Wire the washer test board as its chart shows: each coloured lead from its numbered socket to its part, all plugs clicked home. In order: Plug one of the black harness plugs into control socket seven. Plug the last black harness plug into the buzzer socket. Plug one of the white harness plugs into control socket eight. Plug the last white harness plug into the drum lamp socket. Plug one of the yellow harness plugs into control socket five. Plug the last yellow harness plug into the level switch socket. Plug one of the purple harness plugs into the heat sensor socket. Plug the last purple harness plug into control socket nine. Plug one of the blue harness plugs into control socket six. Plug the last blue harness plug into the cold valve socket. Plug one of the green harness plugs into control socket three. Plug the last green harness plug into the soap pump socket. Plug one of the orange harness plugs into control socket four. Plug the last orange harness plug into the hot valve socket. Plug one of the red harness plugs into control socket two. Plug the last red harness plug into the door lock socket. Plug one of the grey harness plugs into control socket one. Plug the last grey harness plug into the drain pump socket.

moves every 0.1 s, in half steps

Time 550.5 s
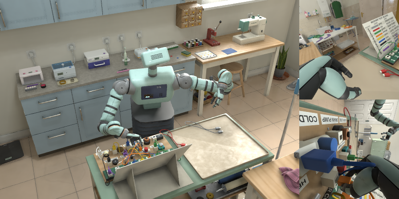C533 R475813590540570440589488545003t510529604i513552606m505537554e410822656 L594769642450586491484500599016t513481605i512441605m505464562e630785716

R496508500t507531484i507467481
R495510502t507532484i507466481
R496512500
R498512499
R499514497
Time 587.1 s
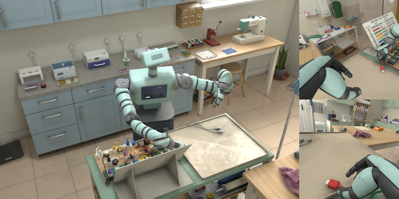C533 R541817592524580554591501459016t513519604i513559605m505537562e463789633 L594769641450586492484500599016t513481605i512441605m505464562e631784717

R497498503
R497498503500500500500
hold
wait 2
R496496505
R501500509498500499500
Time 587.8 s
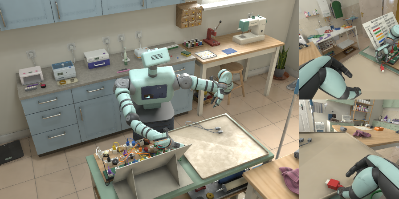C533 R541817592524580554591501459016t513519604i513559605m505537562e463790633 L594769641450586492484500599016t513481605i512441605m505464562e631785717

R507510514495498502500
R512516518492496503500
R514516519490496502500
R512516518491496501500
R506520518
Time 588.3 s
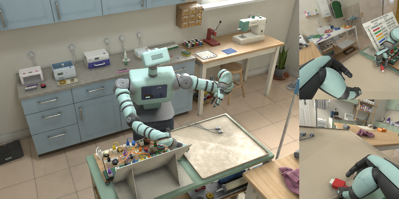C533 R545822596521585549592499462016t513519604i513559605m505537562e464793635 L594769641450586492484500599016t513481605i512441605m505464562e631785717

R502518516
R499514513
R499508508
Rt498498500
Rt497498500
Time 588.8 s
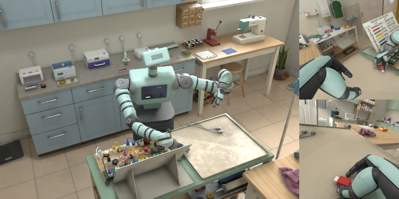C533 R546825598521584549592499462015t515521604i513559605m505537562e463796636 L594769641450586492484500599016t513481605i512441605m505464562e631784717

R496498500500500500500t497501500i499498500
Rt498503500i500496500
Rt498503500i500496500
Rt498503500i500495500
Rt498503500i500496500
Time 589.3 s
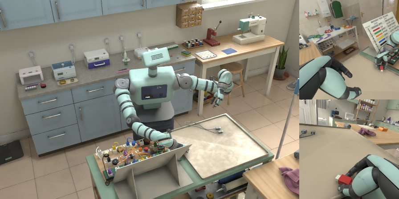C533 R546825597521584549592500462008t514525604i513555605m505537562e464796636 L594769641450586492484500599016t513481605i512441605m505464562e631785716

Ri500495500
Rt499499500i500499500
Rt500504499i501495498
Rt500509498i502491497m500500497
Rt500511496i502489496
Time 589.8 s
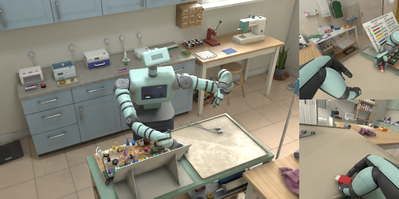C533 R545825597521584549592500462006t514526604i513552605m505537560e464796636 L594769641450586492484500599016t513481605i512441605m505464562e631785717

Rt500507498i501494498
R498492504t500504499i500496499m500500497
R498486504
R497476503m500500497
R497468503
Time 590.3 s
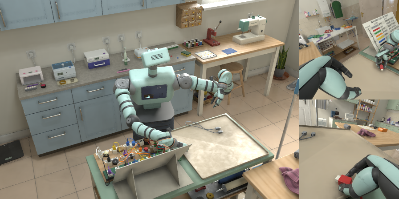C533 R546822597521585549592500462006t514526604i513553605m506537556e463795635 L594769641450586492484500599016t513481605i512441605m505464562e631785717

R497464503
R497468503
R497480503
hold
hold
hold
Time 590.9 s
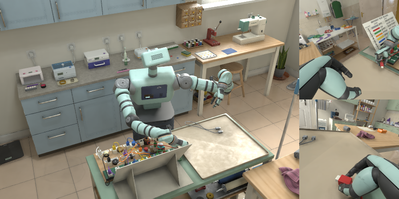C533 R545817597521585549592500462006t514526604i513553605m506537556e463793634 L594769641450586492484500599016t513481605i512441605m505464562e631785717

R498512504
R498528504
R499528502
R497522501
R497516503
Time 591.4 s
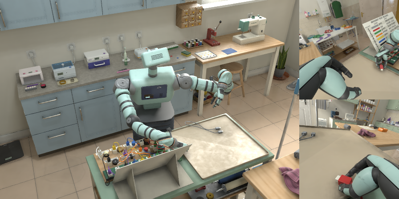C533 R546824597521584549593500462006t514526604i513553605m506537556e464796635 L594769641450586492484500599016t513481605i512441605m505464562e631785717

R497508503t501503499i500497499
R497502503t500501500i500499500
Rt500499500i500501500
Rt500499500i500501500
Rt500498500i500502500
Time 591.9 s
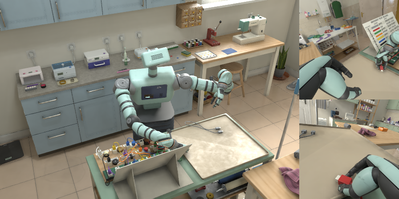C533 R546825598521584549592500462008t514525604i513554605m506537556e464796636 L594769641450586492484500599016t513481605i512441605m505464562e631785717

Rt500497500i500503500
Rt500496500i500503500
Rt499496500
Rt499496500
Rt499496500
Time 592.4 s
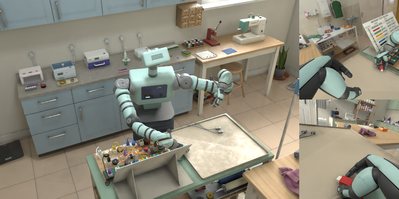C533 R546825598521584549592500462012t514522604i513557605m506537556e464796636 L594769641450586492484500599016t513481605i512441605m505464562e631785717

R496494500
R491486496t498496500
R486474492
R482464486
R481458483t499499501i500501500m500500501
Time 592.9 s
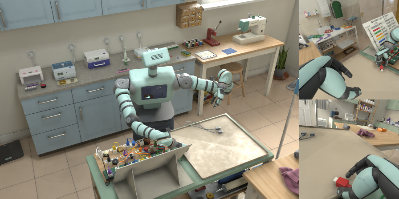C533 R544822596521585549592500462016t513519604i513557605m506537556e463793634 L594769641450586492484500599016t513481605i512441605m505464562e631784717

R483464489t500501501m500500504
R488476493i500501500m500500505
R493486497t500501500m500500502
Rm500500502
Rm500500502
hold
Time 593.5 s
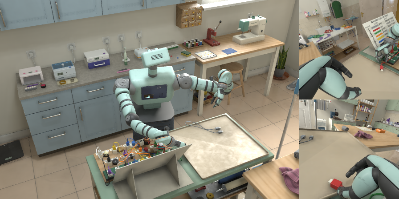C533 R541816593521584549592500462016t513520605i513559605m506537561e463790633 L594769641450586492484500599016t513481605i512441605m505464562e631785717

Rm500500502
hold
R498496506
hold
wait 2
R500508504506512500500t500503500i500498500
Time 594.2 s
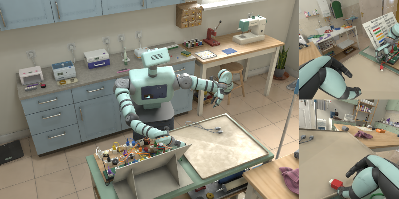C533 R542816593521584549592500462016t513519605i513559605m506537562e463790633 L594769641450586492484500599016t513481605i512441605m505464562e631785717

R505520504513524501500t500507499i500494499m500500498
R505526504515528500500t500502500i500498500m499500500
R505526504513526501500t500499500i500501500
R507522509508516501500m500500501
R507518514
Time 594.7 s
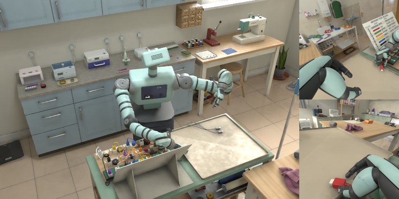C533 R544823594531579553582506443013t513522604i513557605m505537562e460797635 L594769641450586492484500599016t513481605i512441605m505464562e631785717

R505514515
R501508509
R498502506t499499500
hold
Rt498498500
Rt498502500i500498500
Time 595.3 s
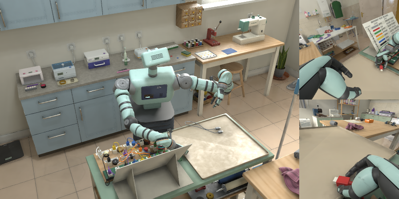C533 R545825596531579553582506443012t514522604i513557605m505537562e460799636 L594769641450586492484500599016t513481605i512441605m505464562e631785717

Rt498504500i500496500
hold
Rt499504500i500496500
Rt499503500i500496500
Rt499501500i500498500
Rt500506498i501494498m500500498
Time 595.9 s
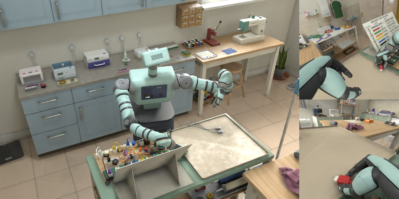C533 R545825596531579553582506443007t514526605i513554606m505537562e460799636 L594769641450586492484500599016t513481605i512441605m505464562e631785717

Rm500500497
hold
R497492503t499506499m500500497
R497486503
R499476502m500500497
